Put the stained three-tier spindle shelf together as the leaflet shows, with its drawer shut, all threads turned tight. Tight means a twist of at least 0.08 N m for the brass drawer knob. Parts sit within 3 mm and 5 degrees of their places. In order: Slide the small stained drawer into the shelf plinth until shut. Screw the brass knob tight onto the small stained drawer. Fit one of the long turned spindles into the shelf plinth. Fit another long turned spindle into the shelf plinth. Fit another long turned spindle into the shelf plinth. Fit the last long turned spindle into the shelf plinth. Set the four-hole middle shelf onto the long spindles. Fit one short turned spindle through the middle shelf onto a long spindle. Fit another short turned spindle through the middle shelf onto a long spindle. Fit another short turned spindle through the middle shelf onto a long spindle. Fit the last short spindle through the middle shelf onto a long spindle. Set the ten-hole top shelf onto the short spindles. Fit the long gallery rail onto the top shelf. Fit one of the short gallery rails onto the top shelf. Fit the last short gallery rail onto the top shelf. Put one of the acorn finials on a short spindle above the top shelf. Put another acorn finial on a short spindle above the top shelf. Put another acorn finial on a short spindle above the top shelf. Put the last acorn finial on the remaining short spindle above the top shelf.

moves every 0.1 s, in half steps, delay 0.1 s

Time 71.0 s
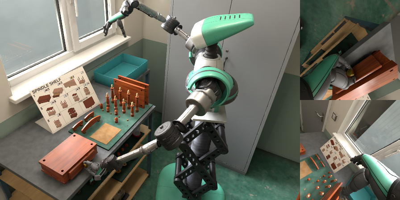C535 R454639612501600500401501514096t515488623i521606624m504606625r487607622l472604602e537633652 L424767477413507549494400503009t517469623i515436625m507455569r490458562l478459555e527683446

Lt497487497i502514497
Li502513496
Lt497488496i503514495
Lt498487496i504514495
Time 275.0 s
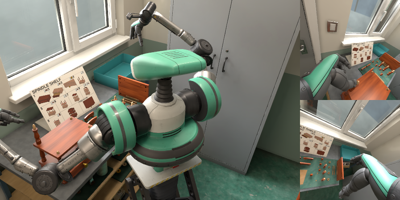C535 R486639592501600499449501586096t515488623i521606624m504606625r487607622l472604602e569633551 L359684471556567549570494428024t515480625i515426625m506457574r490460566l479461559e413696401

L488490506487496513500
L492492504492498509500
hold
hold
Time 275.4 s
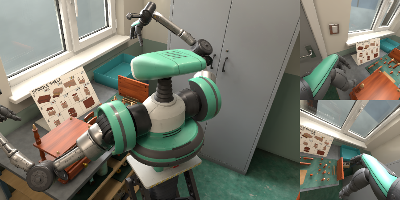C535 R486639592501600499449501586096t515488623i521606624m504606625r487607622l472604602e569633551 L357683472550574544572493430024t515480625i515426625m506457574r490460566l479461559e411693400

hold
Lt500501500i500498501m500500501
Lt500508501i501490502m499499510
Lt500519501i502484501m498485534
Lt500526499i505475499m499463546
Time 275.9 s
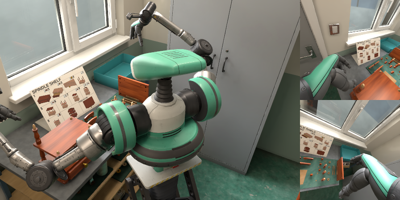C535 R486639592501600499449501586096t515488623i521606624m504606625r487607622l472604602e569633551 L356683472550575544571494430033t515485625i516419627m506457581r490460566l479461560e411693400

Lt500523497i507479497m499443536
Li506487497m502459516
Lm502475502
Lm501489500
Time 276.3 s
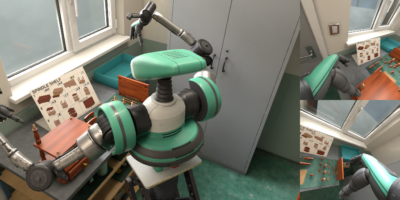C535 R486639592501600499449501586096t515488623i521606624m504606625r487607622l472604602e569633551 L356683472550575544571494430096t515511623i523398626m506403626r490460566l479461559e411693400

hold
Lm500497500
hold
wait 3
B501498498
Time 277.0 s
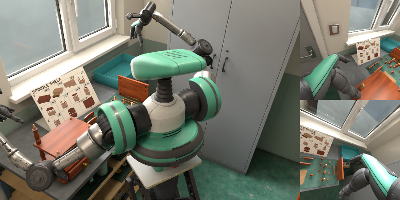C535 R486639592501600499449501586096t515488623i521606624m504606625r487607622l472604602e569633551 L356683472550575544571494430096t515512623i523398626m506394626r490460566l479461559e411693400

B503491492
B507481484
B510470475
B513460467
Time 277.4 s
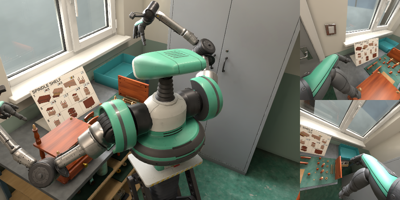C535 R495638597501600500453501588096t515488623i521606624m504606625r487607622l472604602e578633555 L361684483552574542568494427096t515512623i523398626m506394626r490460566l479461559e414693411

B515451459
B518444453
B519439448
B520435445
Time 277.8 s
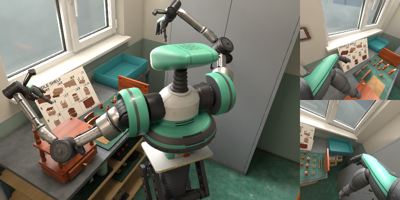C535 R527639615501600499463501593096t515488623i521606624m504606625r487607622l472604602e599633561 L380683517556575536560494420096t515512623i523398626m506394626r490460566l479461559e422693433

B520433443
B521432443
B520434445
B520437448
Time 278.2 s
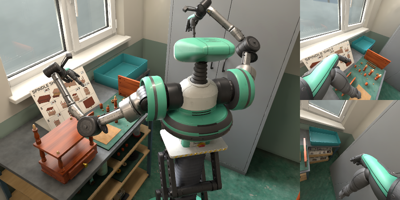C535 R579639634500600499480501598096t515488623i521606624m504606625r487607622l472604602e645633568 L418683564561575525545494411096t515512623i523398626m506394626r490460566l479461560e446692478

B518442452
B516449457
B513458464
B511467472
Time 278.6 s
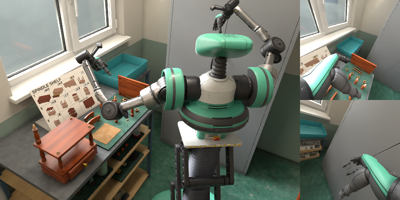C535 R615639642500600499491501600096t515488623i521606624m504606625r487607622l472604602e668633568 L446683590564575518534494406096t515512623i523398626m506394626r490460566l479461559e461692498

B508477480
B505488489
hold
hold
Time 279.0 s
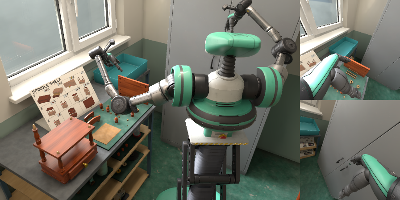C535 R630639643500600499496501600096t515488623i521606624m504606625r487607622l472604602e682633567 L459683600564575515530494405096t515512623i523398626m506394626r490460566l479461559e471692510

L493502497
hold
hold
hold
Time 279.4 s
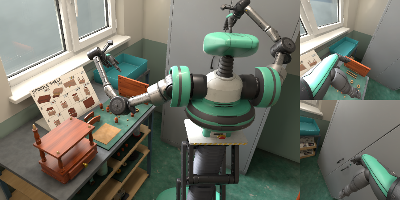C535 R628639643500600499496501600096t515488623i521606624m504606625r487607622l472604602e682633567 L457683599565575515530494405096t515512623i523398626m506394626r490460566l479461559e471693510

hold
hold
hold
hold
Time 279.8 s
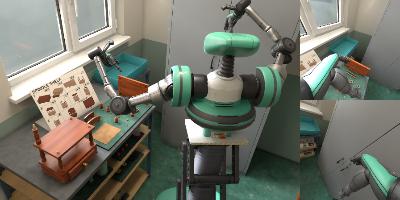C535 R628639643500600499496501600096t515488623i521606624m504606625r487607622l472604602e682633567 L457683599565575515530494405096t515512623i523398626m506394626r490460566l479461559e471693510

hold
hold
L500506503499500504500t500492502i501500500m500502500
L496518505497498507500t500486502i501506500m500508500
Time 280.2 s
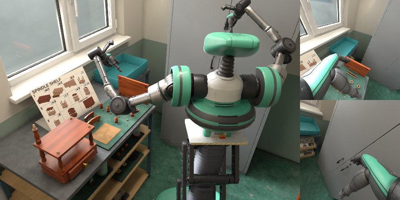C535 R629639643500600499496501600096t515488623i521606624m504606625r487607622l472604602e682633567 L457683599565575515530494405096t515512623i523398626m506394626r490460566l479461559e471693510

L494534511496498515500t500484501i500509500m500511500
L493550515494496521500t500488500i500508499m500511500
L492566519490496528500t500490500i500509499m500511500
L491576524489494532500t500488500i500510500m500512500
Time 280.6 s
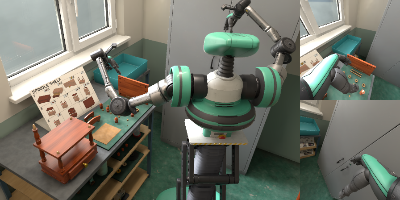C535 R628639643500600499496501600096t515488623i521606624m504606625r487607622l472604602e682633567 L455694602553584513533494406069t515493624i524410625m506408626r490460566l479461559e472694509

L490580525490494535500t500487500i500512500m500512500
L490582525490494535500i500512500m500512500
L490582525490494535500t500498500i500506500m500511500
L490582525491494537500t500498500i500505500m500506500
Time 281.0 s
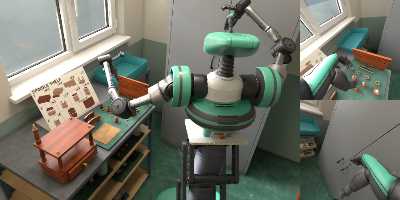C535 R628639643500600499496501600096t515488623i521606624m504606625r487607622l472604602e682633567 L453709607533594508537495407043t515481625i524423625m506422626r490460566l479461559e472695507

L490584525491494534500t500500499i500501500m500501500
L492584522492494529500t500494499i500504499m500502499r500500499l500500499
L492584519494494526500t500499500i500501500r500501500l500501500
L493584515495496522500t500495500i500503500m500504499r500500499l500500499
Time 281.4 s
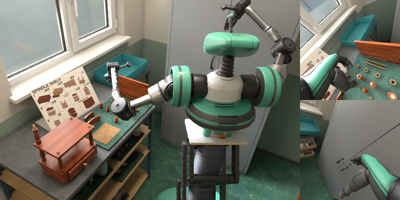C535 R628639643500600499496501600096t515488623i521606624m504606625r487607622l472604602e682633567 L450726612511599502542498409037t515478624i524427625m506427625r490460565l479461559e473696507

L496576512496498515500t500502500i500500501m500500501r500500501l500500501
L497566507498498509500t500502500
L499546504501498506500i500499500m500499500
L500530500
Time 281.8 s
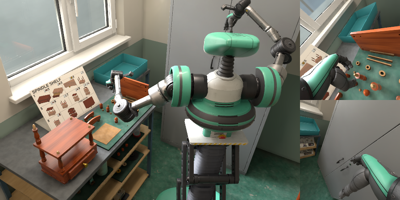C535 R628639643500600499496501600096t515488623i521606624m504606625r487607622l472604602e682633567 L449742614501600500543500410037t515479624i524427626m506427626r490460566l479461560e476700509

hold
hold
L500498500
Le496494499
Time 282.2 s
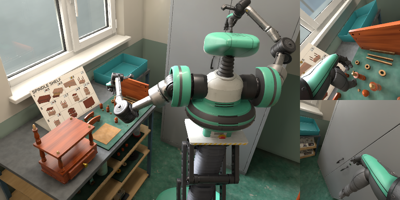C535 R628639643500600499496501600096t515488623i521606624m504606625r487607622l472604602e682633567 L449744614500600500544500410037t515479624i524427626m506428625r490460566l478461560e476701509

hold
hold
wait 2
L500510500
L498522499
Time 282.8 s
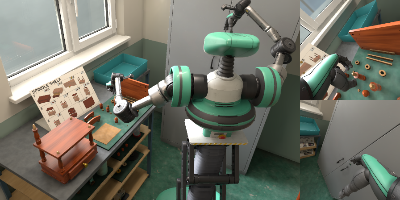C535 R628639643500600499496501600096t515488623i521606624m504606625r487607622l472604602e682633567 L449744614500600500544500410037t515479624i524427626m506428625r490460566l478461560e476700508

L498536499
L498544499499500502500
L498540499
L500528500500500500500
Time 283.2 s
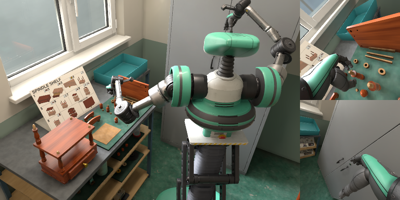C535 R628639643500600499496501600096t515488623i521606624m504606625r487607622l472604602e682633567 L448751614500600500544500410037t515479624i524427626m506428625r490460566l478461560e477702509

L500514500
hold
hold
Lt500496500i498502500m499502500
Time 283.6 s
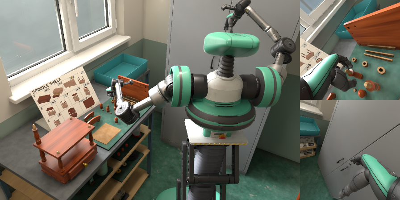C535 R628639643500600499496501600096t515488623i521606624m504606625r487607622l472604602e682633567 L448755614500600500544500410037t515479624i524427626m506428625r490460566l478461560e478703509

Li499502500m499503499
Lt501491498i500504499m499504498
Lt501491498i501504499m499504498
Lt501491498i500504499m499504498
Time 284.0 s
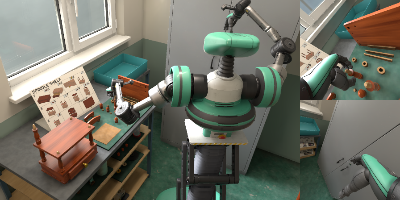C535 R628639643500600499496501600096t515488623i521606624m504606625r487607622l472604602e682633567 L448755614500600500544500410025t516471623i523431625m505432623r490460566l478461560e478703509

Lt501491498i500504499m499504499
Lt501492498i500504499m500504499
Lt500491497i500504499m500504498
hold
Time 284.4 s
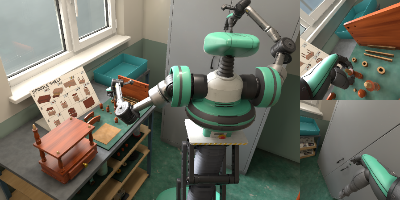C535 R628639643500600499496501600096t515488623i521606624m504606625r487607622l472604602e682633567 L448755614500600500544500410017t517466622i523433624m504435622r490460566l478461560e478703509

Li499504499
hold
hold
L498488499m500503499
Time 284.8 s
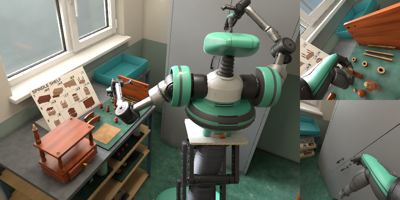C535 R628639643500600499496501600096t515488623i521606624m504606625r487607622l472604602e682633567 L448755614500600500544500410017t516465622i523433624m504434622r490460566l478461560e478703509

L498474499
L497450495
L494432488500498500500
L486424473500496500500
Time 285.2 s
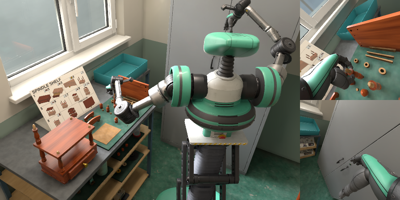C535 R628639643500600499496501600096t515488623i521606624m504606625r487607622l472604602e682633567 L448748613500600500544500410017t516465621i523433624m503434622r490460566l478461560e477701508

L477428456500494500500
L467436435498494499500
L460442422498492499500
L456444414498492499500
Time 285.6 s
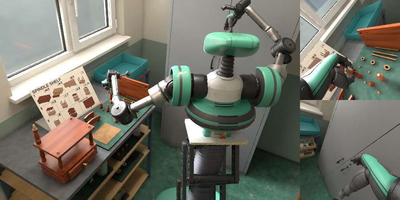C535 R628639643500600499496501600096t515488623i521606624m504606625r487607622l472604602e682633567 L442734603500600500548500412017t516465621i523433624m503434622r490460566l478461560e474697501

L455446410498490499500
L455446410498490499500
L453446411497490500500
L453446411497490500500
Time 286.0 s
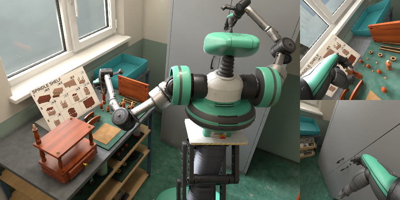C535 R628639643500600499496501600096t515488623i521606624m504606625r487607622l472604602e682633567 L432721583500600500554500416017t516465621i523433624m503434622r490460566l478461560e477698488

L452446410497490500500
L452446410500492500500
L453446411500492500500
L455446410498490499500
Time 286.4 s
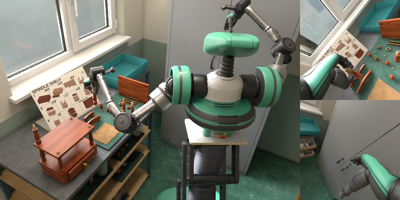C535 R628639643500600499496501600096t515488623i521606624m504606625r487607622l472604602e682633567 L422709565500600501559501419017t516465621i523433624m503434622r490460566l478461560e479699483

L455446410497490500500
L453446411497490500500e495482483
L453446411498490499500
L453446411498490499500
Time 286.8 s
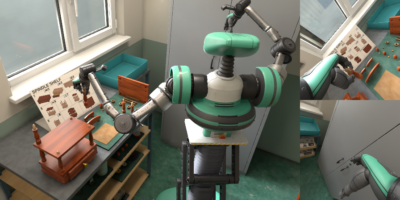C535 R628639643500600499496501600096t515488623i521606624m504606625r487607622l472604602e682633567 L414700549500600500564500423017t516465621i523433624m503434622r490460566l478461560e479697480

L455448412500490500500
L458456418499492502500
L462470429497492500500
L470488442497494500500
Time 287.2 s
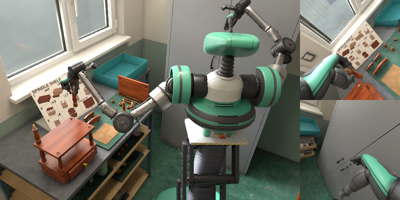C535 R628639643500600499496501600096t515488623i521606624m504606625r487607622l472604602e682633567 L405690531500600500569500427017t516465621i523433624m503434622r490460566l478461560e477693479

L477506456499494502500
L485526470
L491538482500498500500
L496536492
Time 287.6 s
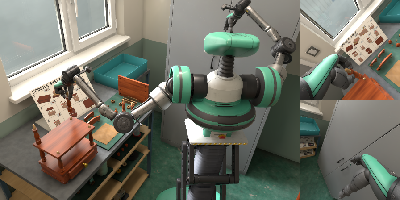C535 R628639643500600499496501600096t515488623i521606624m504606625r487607622l472604602e682633567 L400694523500600500571500430017t516465621i523433624m503434622r490460566l478461560e478694478

L500528497
L500516500
hold
hold
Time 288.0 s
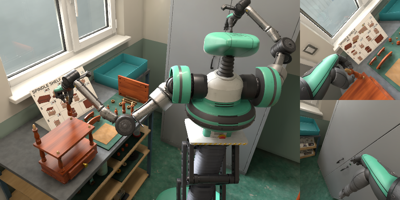C535 R628639643500600499496501600096t515488623i521606624m504606625r487607622l472604602e682633567 L400698523500600500571500430017t516465621i523433624m503434622r490460566l478461560e479695477

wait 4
L501500498
L501504498
L501508498503500500500
L503510500e508506491
L504510498
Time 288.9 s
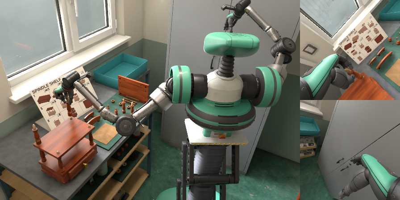C535 R628639643500600499496501600096t515488623i521606624m504606625r487607622l472604602e682633567 L400699523500600501571501430017t516465621i523433624m503434622r490460566l478461560e480696477

L503510497502500501500
L501510498
L501510498503500500500
L500510500
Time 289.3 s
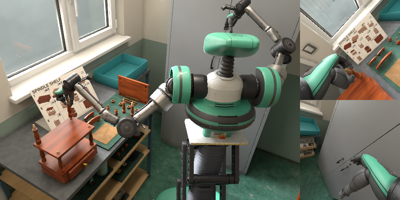C535 R628639643500600499496501600096t515488623i521606624m504606625r487607622l472604602e682633567 L400701522500600502571502430017t516465621i523433624m503434622r490460566l478461560e481697476

L500512500
L500512500
L500510500
L500510500
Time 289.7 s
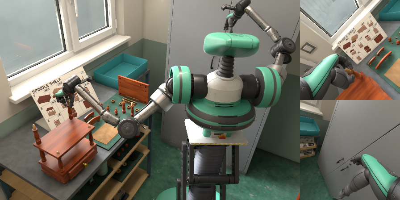C535 R628639643500600499496501600096t515488623i521606624m504606625r487607622l472604602e682633567 L400703522500600503571502430017t516465621i523433624m503434622r490460566l478461560e482699475

L500510500
L501508498
L501506498
L500504500
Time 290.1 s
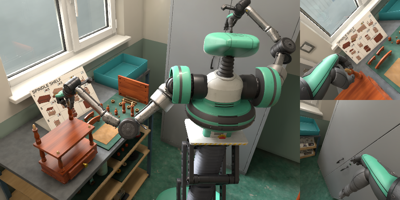C535 R628639643500600499496501600096t515488623i521606624m504606625r487607622l472604602e682633567 L400705522500600503571502430017t516465621i523433624m503434622r490460566l478461560e483700475

L500500500
L500498500
hold
hold
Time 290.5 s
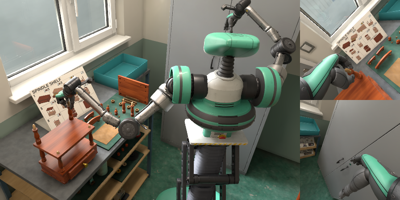C535 R628639643500600499496501600096t515488623i521606624m504606625r487607622l472604602e682633567 L400705522500600503571502430017t516465621i523433624m503434622r490460566l478461560e483699475

hold
hold
Lt500494498
L500498500t500497499i500502500m500501500
L500496500t500501500i500499500m500499500
